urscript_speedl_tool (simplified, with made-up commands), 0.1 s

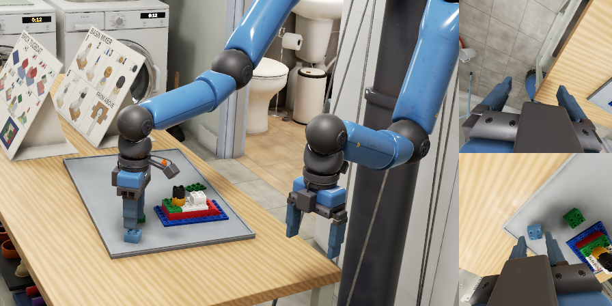R -160 744 1418, 1 100 1, 17 -1 99, 40. L 209 678 1243, 0 100 0, -70 0 72, 94. Base. Camera 808, 3 38 93, 100 -7 0

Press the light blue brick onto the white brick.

right: speedl(in_tool([0.000, -0.007, 0.017, 0.00, 0.00, 0.00]), a=5)
right: rq_move(146)
left: speedl(in_tool([0.000, 0.000, 0.000, 0.00, 0.00, 0.00]), a=5)
left: rq_move(0)
set_base([0.000, 0.000, 0.00])
